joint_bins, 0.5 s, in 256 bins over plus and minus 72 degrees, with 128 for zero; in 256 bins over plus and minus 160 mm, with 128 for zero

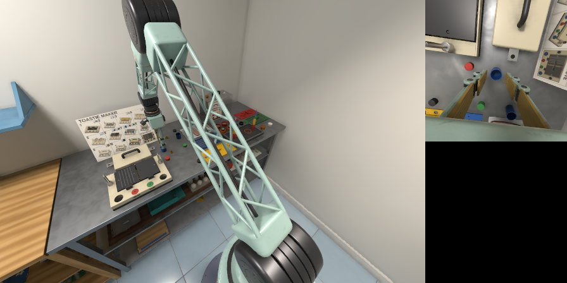R joints -1 48 90 0 42 -88, 891 16 78, 0 0 -100, 100 -1 0, 58. Torso joints 154. Base. Camera 50 161 743, 63 -44 -64, -57 -82 0

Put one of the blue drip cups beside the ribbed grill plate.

128 129 128 128 127 128 78 128 128 128 128
